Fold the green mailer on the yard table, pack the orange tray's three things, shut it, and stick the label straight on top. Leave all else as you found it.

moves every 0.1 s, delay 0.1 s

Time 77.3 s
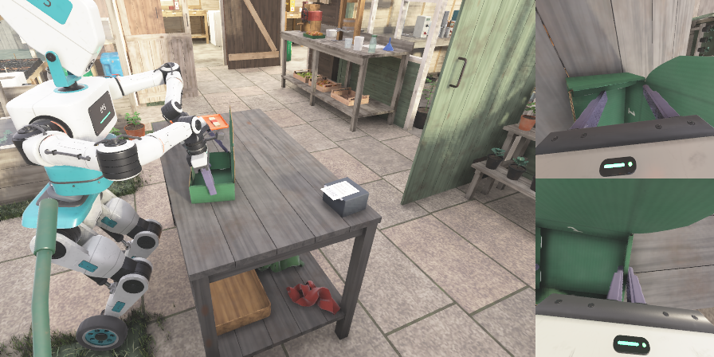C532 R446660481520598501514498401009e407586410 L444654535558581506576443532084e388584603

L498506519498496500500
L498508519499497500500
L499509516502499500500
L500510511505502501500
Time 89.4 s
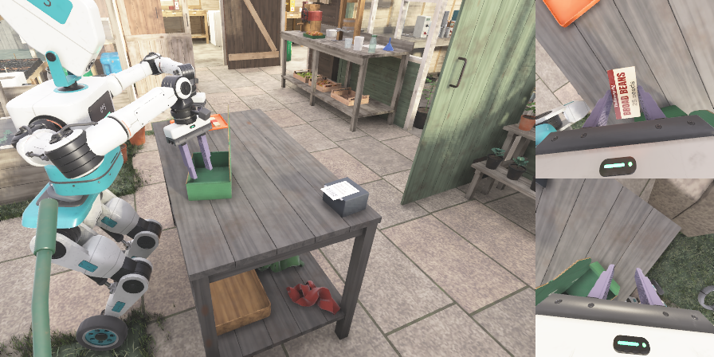C532 R444623455513599501432510428048e394573393 L414641573501600510600500492057e364578626

L515500453499528500500
L515500453499528500500
L516501453499527499500
L517502453500527499500
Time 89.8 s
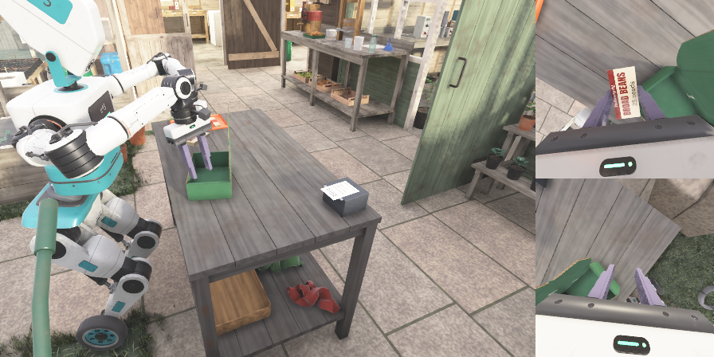C532 R444623455513599501432510428048e394573393 L420641552503600508587501451057e378576613

L517503453500528500500
L518505453499528500500
L520507454499527499500
L520508454499527499500e518503462
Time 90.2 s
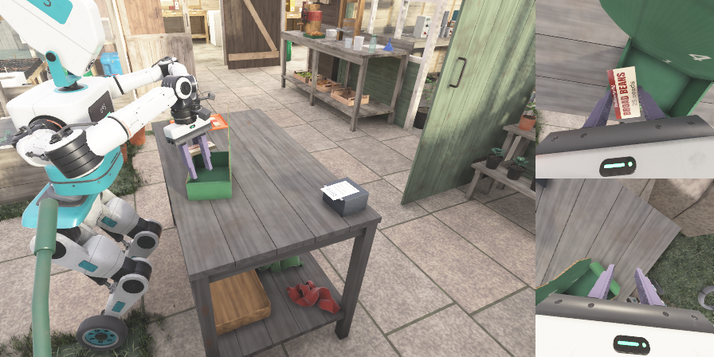C532 R444623455513599501432510428048e394573393 L428643531506600505559501420057e390577597

L520507454500527499500
R500500500 L520507455500526499500
L517507463499523499500
L513505472499517499500
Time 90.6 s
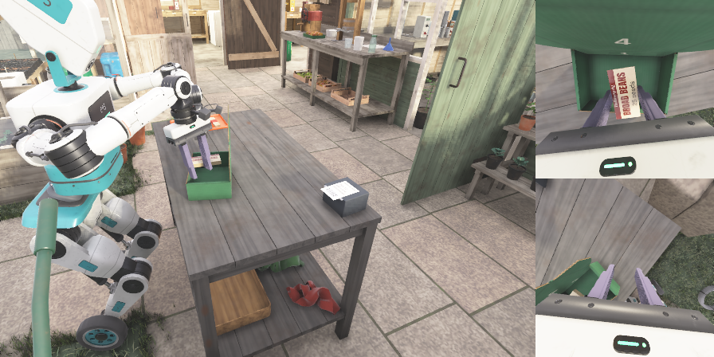C532 R444623455513599501432510428048e394573393 L436646510508600503523501403057e397579578

L507502485500509499500
L502501495500503500500
hold
hold
